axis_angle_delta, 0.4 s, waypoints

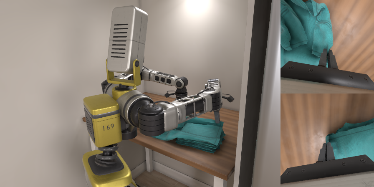R 572 10 869, 10 -9 -99, -81 -59 -3, 2. L 445 171 864, 0 0 -100, 81 59 0, 6. Base. Camera -268 -852 1424, 39 87 -31, 90 -42 -6

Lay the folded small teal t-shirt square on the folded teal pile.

right position: -1.2 -1.1 3.1; rotation: -0.03 -0.99 0.12 3.7; gripper: 0.2
left position: -1.2 -0.7 1.9; rotation: 0.49 -0.87 0.01 3.3; gripper: 0.7
base: 0.0 0.0 0.0
